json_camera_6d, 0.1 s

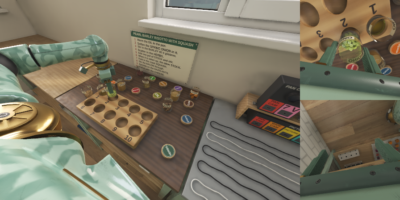R 422 779 45, 1 71 71, -77 -44 46, 110. L -213 -67 598, 1 71 71, -35 -66 66, 55. Base. Head 40 45. Camera 1310, 0 -71 -71
{"right": {"position": [0.422, 0.779, 0.045], "rotation": [-0.636, 0.549, -0.542, -0.772, -0.444, 0.456], "gripper": 0.110}, "left": {"position": [-0.213, -0.067, 0.598], "rotation": [-0.936, 0.257, -0.242, -0.353, -0.660, 0.663], "gripper": 0.055}, "base": [0.000, 0.000, 0.000], "head": [0.699, 0.787]}

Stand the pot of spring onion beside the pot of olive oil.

{"right": {"position": [0.422, 0.779, 0.045], "rotation": [-0.636, 0.549, -0.542, -0.772, -0.444, 0.456], "gripper": 0.110}, "left": {"position": [-0.213, -0.057, 0.608], "rotation": [-0.936, 0.253, -0.246, -0.353, -0.668, 0.655], "gripper": 0.040}, "base": [0.000, 0.000, 0.000], "head": [0.698, 0.787]}
